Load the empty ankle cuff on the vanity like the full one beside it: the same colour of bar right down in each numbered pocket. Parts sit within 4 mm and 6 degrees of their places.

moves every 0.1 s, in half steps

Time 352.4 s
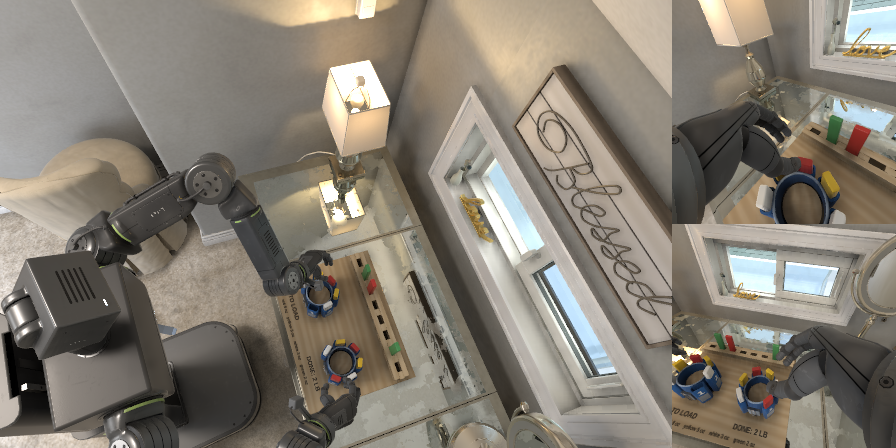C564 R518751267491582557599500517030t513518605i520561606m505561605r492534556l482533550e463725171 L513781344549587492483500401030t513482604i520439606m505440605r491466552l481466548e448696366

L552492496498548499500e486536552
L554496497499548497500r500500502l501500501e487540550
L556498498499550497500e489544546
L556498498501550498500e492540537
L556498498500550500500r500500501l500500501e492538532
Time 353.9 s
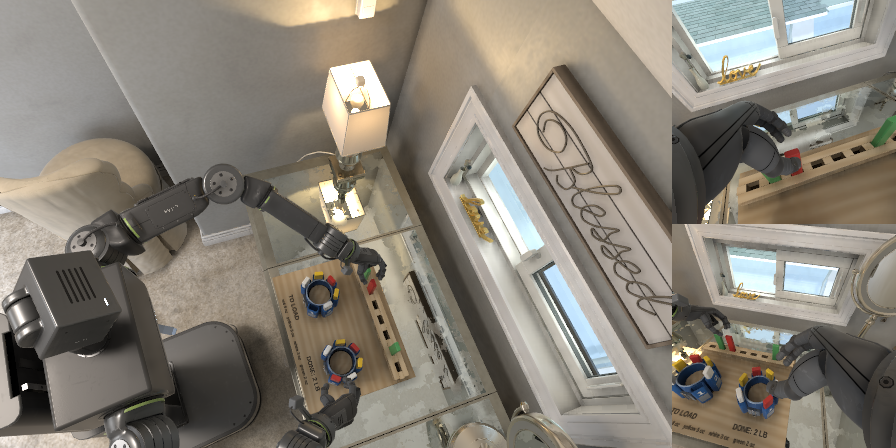C564 R518751267491582557599500517030t513518605i520561606m505561605r492534556l482533550e463725171 L546784339517587454407499464030t513482605i520439606m505440605r491466555l482467550e449719375

L516530499
L506518501499514497500
hold
L496502500498502499500
hold
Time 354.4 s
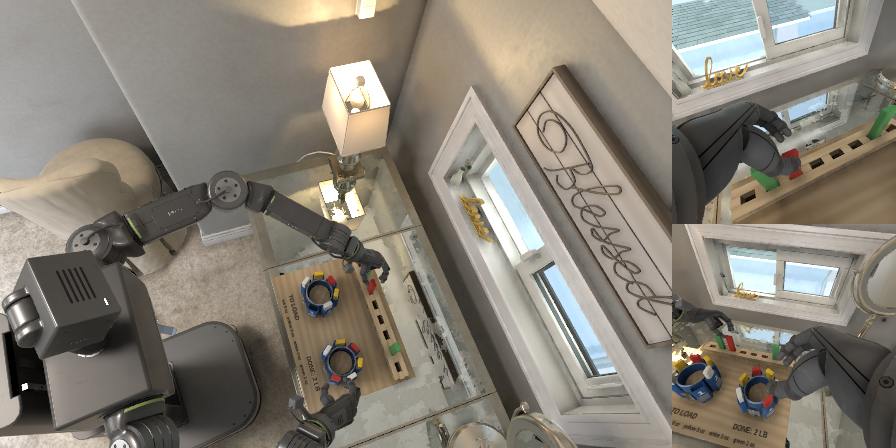C564 R518751267491582557599500517030t513518605i520561606m505561605r492534556l482533550e463725171 L548787339514587452404500472030t513482605i520439606m505440605r491466555l482467550e450727374

hold
L497498501
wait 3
L496510500t500495500i500506500m500504500
L496524500
L496532500t500495500i500506500m500504500
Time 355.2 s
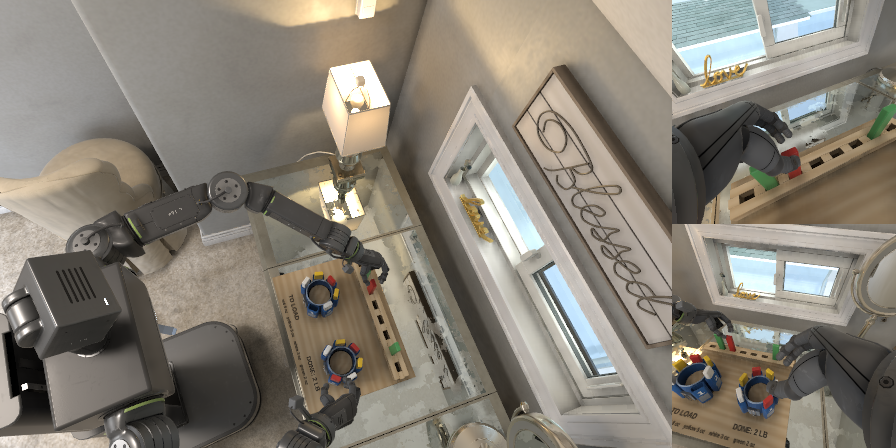C564 R518751267491582557599500517030t513518605i520561606m505561605r492534556l482533550e463725171 L548789339514586452404500472024t513479605i520443606m505442605r491466555l482467550e450728374

L496530500t500495500i500506500m500505500
L497524501t500496500i500506500
L497518501t500496500i500506500m500505500
Lt500496500i500506500m500505500
L496506500t500495500i500506500m500505500
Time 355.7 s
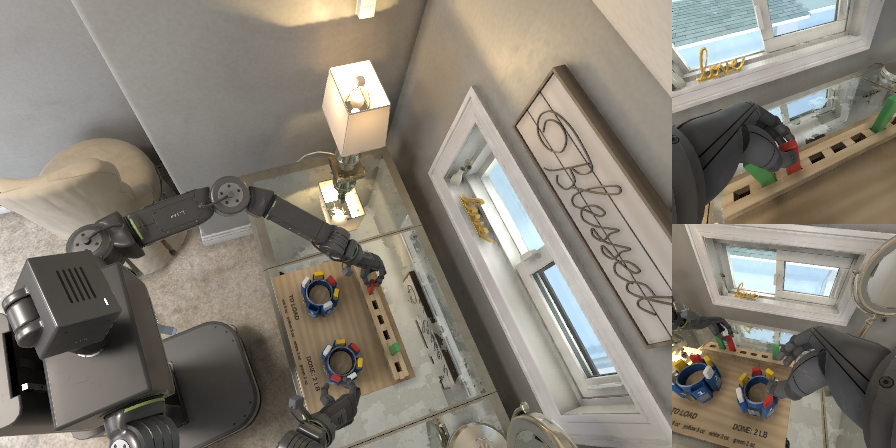C564 R518751267491582557599500517030t513518605i520561606m505561605r492534556l482533550e463725171 L548794339514586452404500472011t513474605i520451606m505449605r491466555l482467550e450731373

Lt499500500i500501499m500505500
Lt500501500m500503500
Lt500493498i499506498m500501499
Lt501486496i499508498m500502498r500500498l501500498
Lt502483494i498509497m500504497
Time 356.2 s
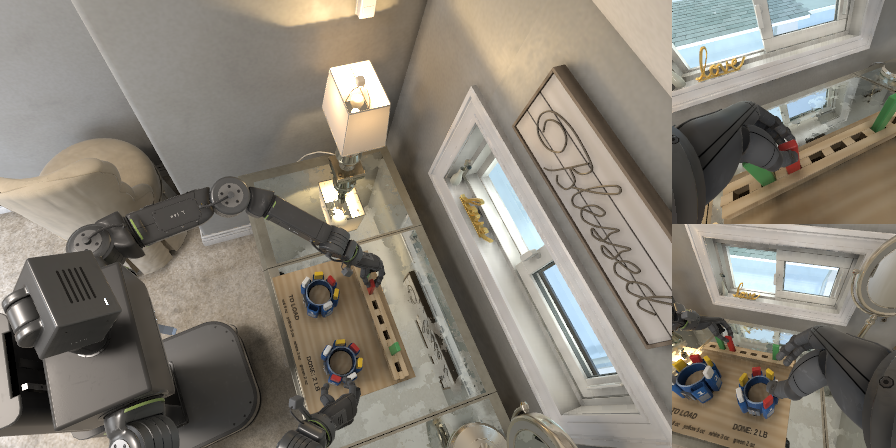C564 R518751267491582557599500517030t513518605i520561606m505561605r492534556l482533550e463725171 L548794339514586452404500472009t513474605i520453606m505452605r491466555l482467550e450731373

Li498509497r500500498
Lt501485495m500505498r500500498l501500498
L497496501i498510497r500500498
L497478501r500500498l501500498
L497456501503498499500
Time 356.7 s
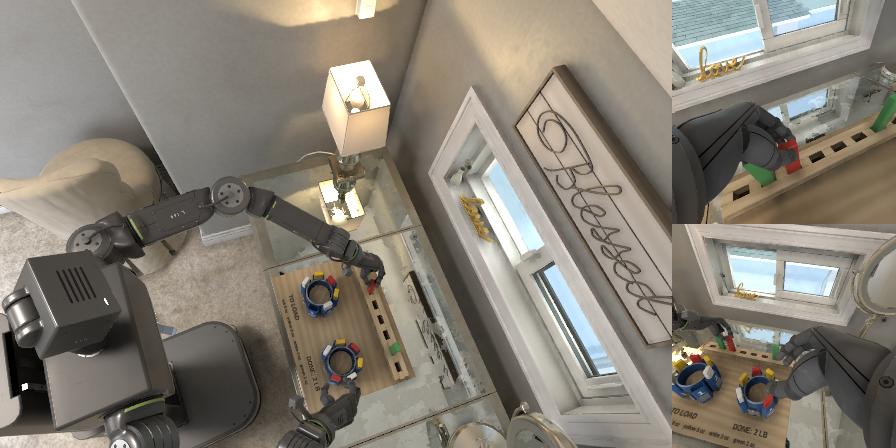C564 R518751267491582557599500517030t513518605i520561606m505561605r492534556l482533550e463725171 L548794339514586452404500472007t512472604i520453606m505452605r492466552l483467547e450731373

L496426500501492498500t502485495i498510496r500500498l500500498
L492404498500486500500
L488388498500472500500e489408508
L480382494500462500500t504485495r500499498l500499498e487400502
L460388486500454500500e478394504
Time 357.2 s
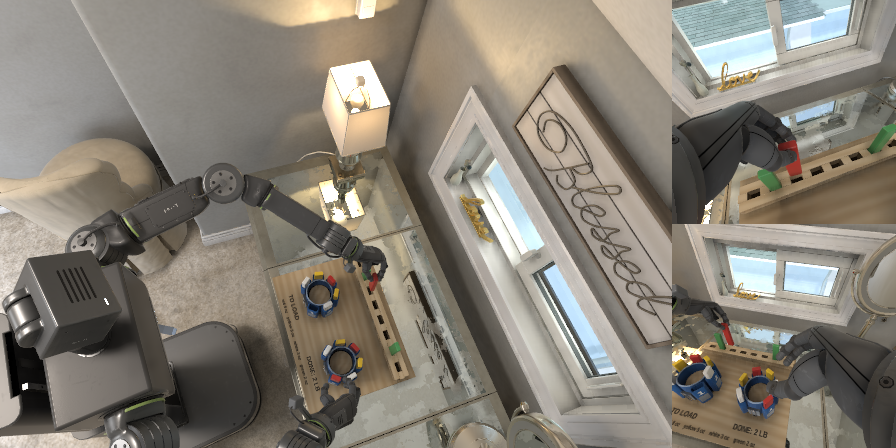C564 R518751267491582557599500517030t513518605i520561606m505561605r492534556l482533550e463725171 L547777339520587455408500460007t512472604i521454606m506451605r492466550l482467545e449716375

L438402476500450500500e472402506
L413428468500448500500e472418506
L396454461501446498500r500499499l500499499e474432502
L387476456499446497500e483446493
L383490452499448497500e491454482
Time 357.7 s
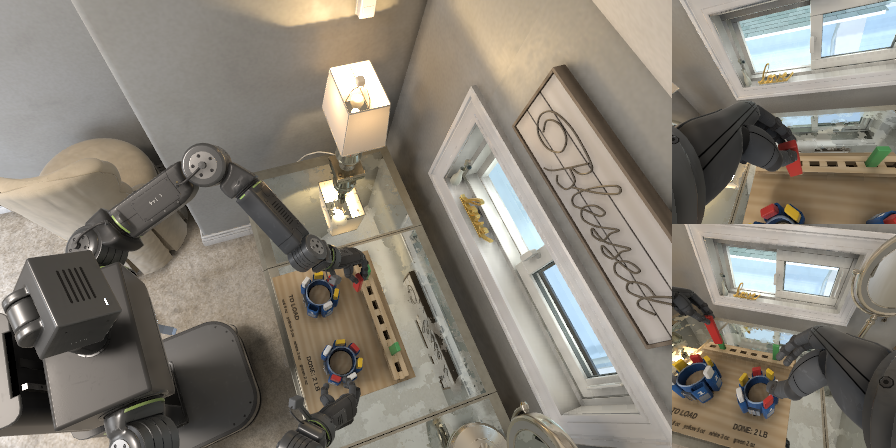C564 R518751267491582557599500517030t513518605i520561606m505561605r492534556l482533550e463725171 L532763333535587464428500431007t512472604i521454606m506451605r492465548l482466543e443699376

L383498452500448500500
L381502451499448502500e507462456
L386508454499450502500t505485495r500499499e513458441
L395518458499454502500e517456425
L421532470502462501500e521468425
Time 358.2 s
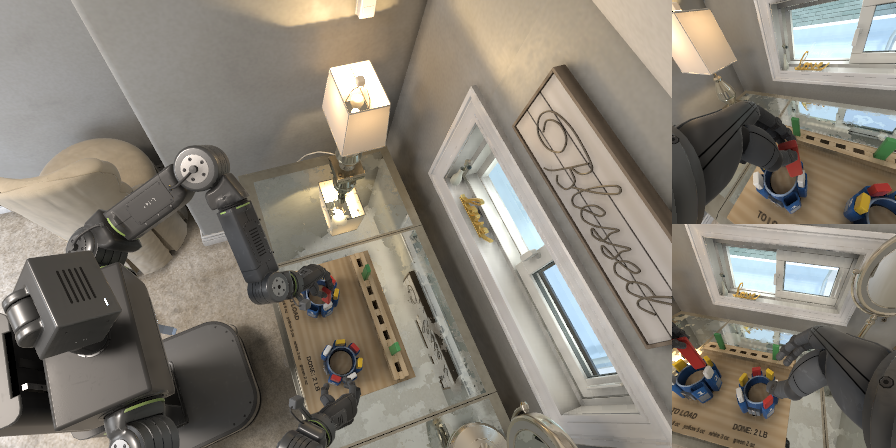C564 R518751267491582557599500517030t513518605i520561606m505561605r492534556l482533550e463725171 L511764324546586477456500410007t513472605i521454606m506451605r492464547l482465543e444691368

L447544481501472503500e524488438
L471536491
hold
Li497510496
hold
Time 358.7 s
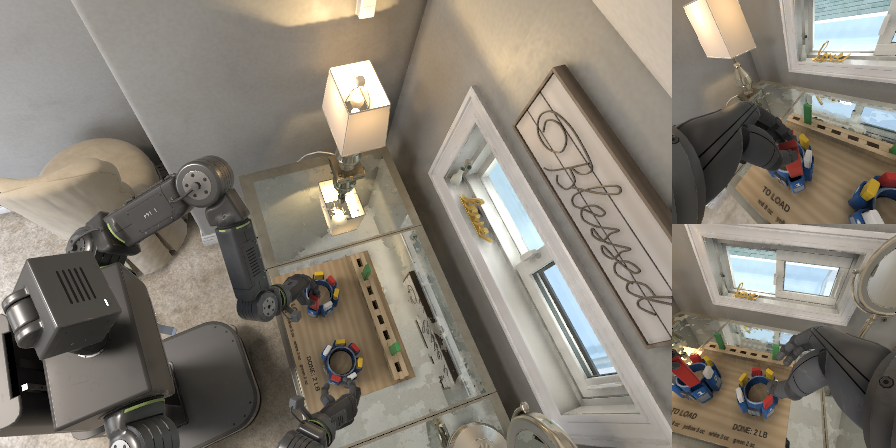C564 R518751267491582557599500517030t513518605i520561606m505561605r492534556l482533550e463725171 L504770322547586484467500406007t513472605i521454606m506451605r492464547l482465543e447689360

hold
hold
L494504503500492500500e503494481
L493510505500486500500e506490467
L493516505500486500500e508494463
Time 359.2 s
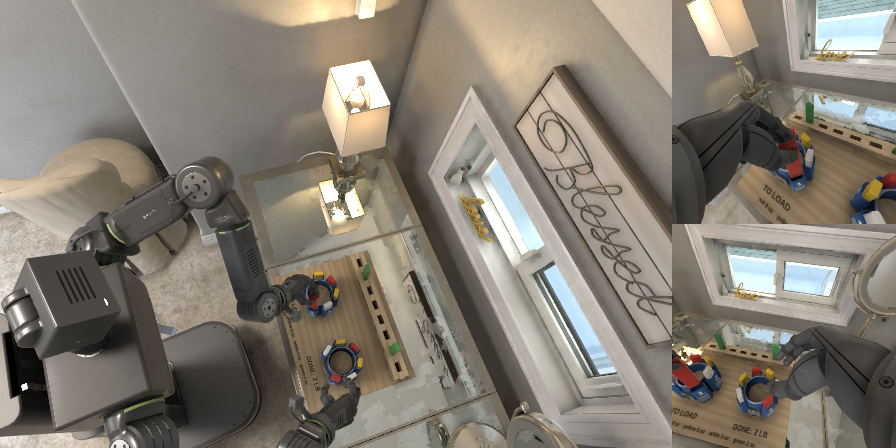C564 R518751267491582557599500517030t513518605i520561606m505561605r492534556l482533550e463725171 L504771322548587485470500405007t513472605i521454606m506451605r492464547l482465543e447688358

L495520504e509504478
L496522503e512520495
L496526503500498500500e514528503
L496526503e514528503
L497524501
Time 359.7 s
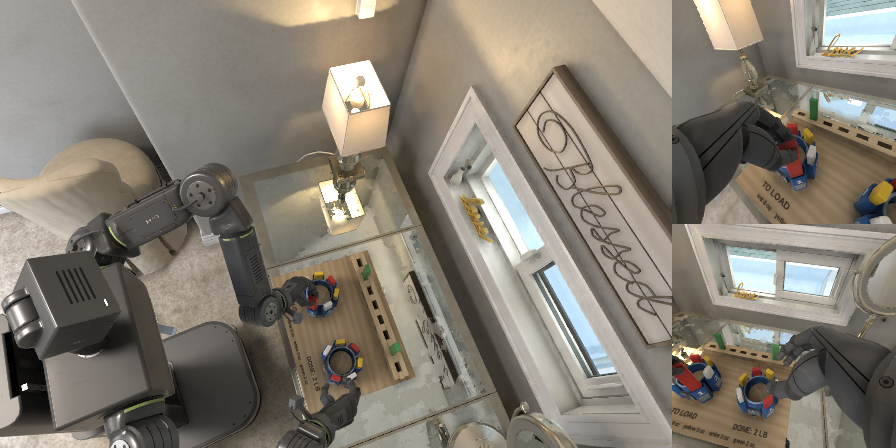C564 R518751267491582557599500517030t513518605i520561606m505561605r492534556l482533550e463725171 L504775323548587487474500404007t513472605i521454606m506451605r492464547l482465543e449691356

L497516501t505485496i497511496
hold
hold
hold
hold
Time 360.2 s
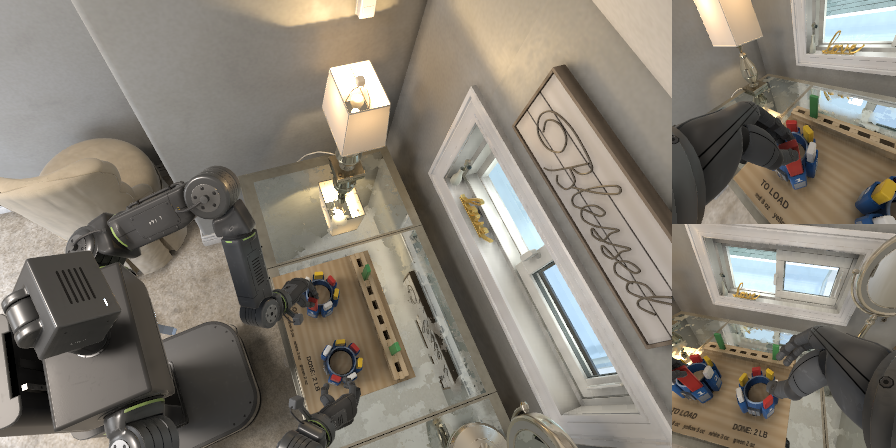C564 R518751267491582557599500517030t513518605i520561606m505561605r492534556l482533550e463725171 L504778323548587487474500403007t514473605i520453606m506452605r492464547l482465543e450693356

L497518501e509526505
L499538502e516544508
L499558502e522564509
L501566503e523574512
L499562502e519568510
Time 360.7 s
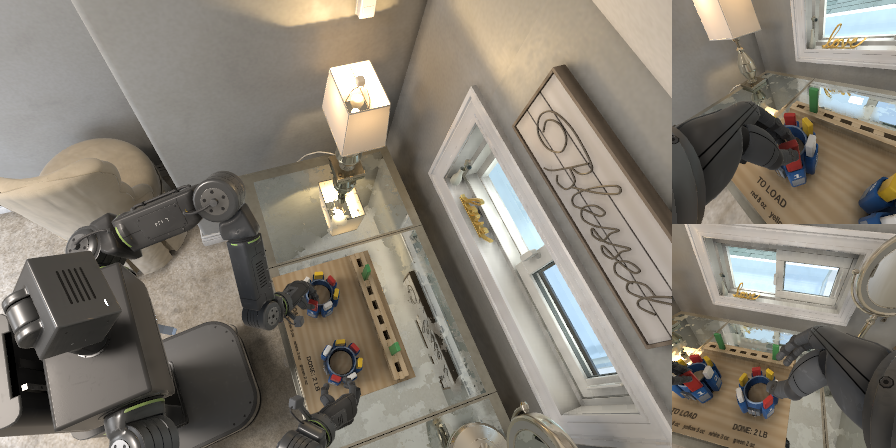C564 R518751267491582557599500517030t513518605i520561606m505561605r492534556l482533550e463725171 L504786323548587487474500403007t514473605i520453606m506452605r492464547l482465543e453701357

L499550502
L497536501
L497522501e506532505
hold
L497504501t504485495i497512495m499503499
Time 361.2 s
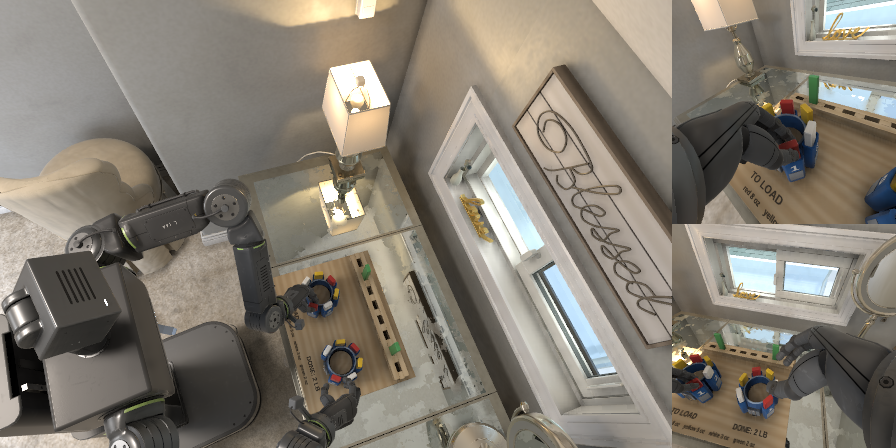C564 R518751267491582557599500517030t513518605i520561606m505561605r492534556l482533550e463725171 L504793323548587487474500403007t514473605i520453606m506452605r492464547l482465543e455709359

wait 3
Lt502492498i499506498m500502499
L497498501t500501500i500501500m501500500
L497496501i500499500m500499500
L497492501t500501500i499498500m500498500
L497478501t500502500i499498500m500497500e497476494
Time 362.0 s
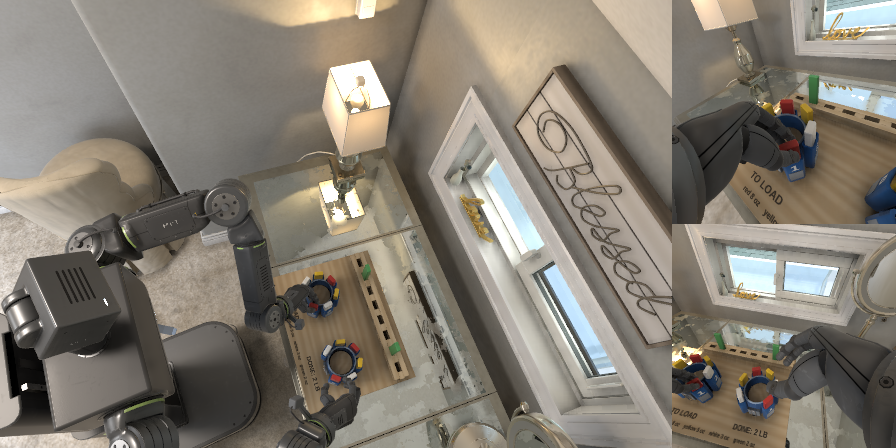C564 R518751267491582557599500517030t513518605i520561606m505561605r492534556l482533550e463725171 L504793323548587487474500403011t514475605i520452607m505451605r492464547l482465543e455710359

L497460501501502498500t500503500i500497500m500497500e491458495
L495440504499512497500t500507499i500490499m500492500r500501503l500500502e479434500
L493424510497522496500t499511499i500486499m500487500l500501503
L485416524497534496500t499514499i500483499m500483500r500502506l500502505
L476414542496542495500t499512500i500486500m500486500r500500503l500501503e427436591
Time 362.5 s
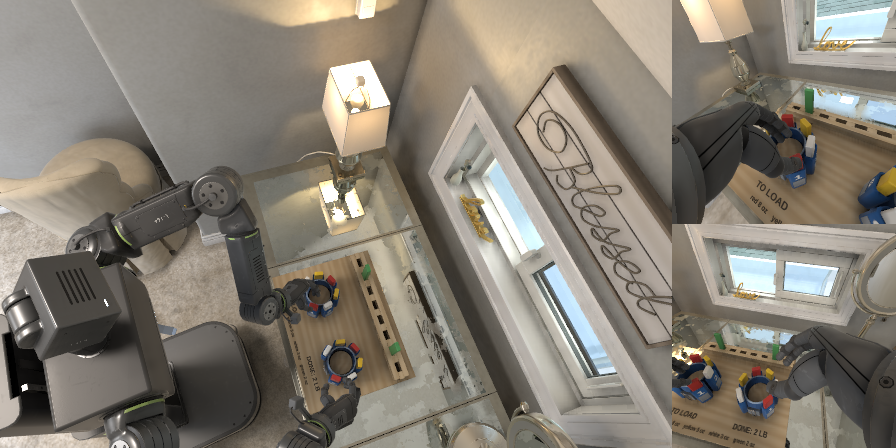C564 R518751267491582557599500517030t513518605i520561606m505561605r492534556l482533550e463725171 L504784323548586483467500406030t513483605i520441606m505440605r492465549l482466545e450698362

L464426560496546495500t500507500i500491500m500492500r499499503l500500503e411448613
L454440575497548494500t500503500r500500502l500500502e395466626
L447456583497548494500r500500502e380494638
L445468584497548494500e365524644
L446476580496544495500r500501501l501500501e360542632
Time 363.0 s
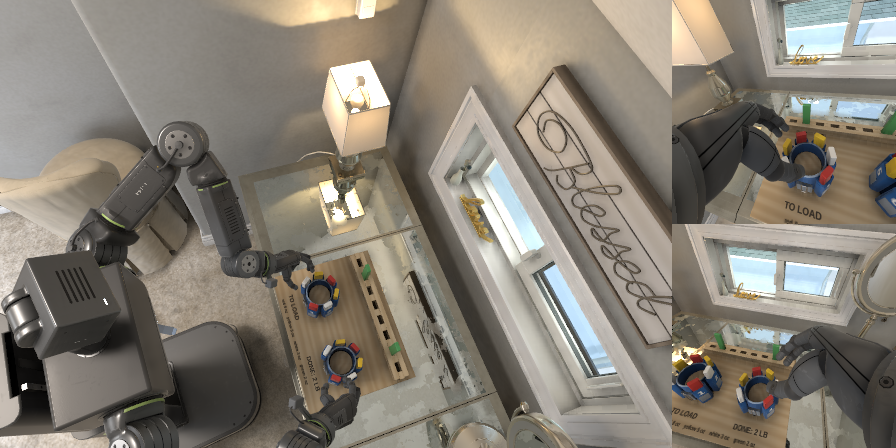C564 R518751267491582557599500517030t513518605i520561606m505561605r492534556l482533550e463725171 L497771336543584467440500420050t513492605i520429606m505429605r492465554l482467549e430692387

L454482571497538496500e367546611
L468488549497526496500e406538570
L482492526r500501501
hold
hold
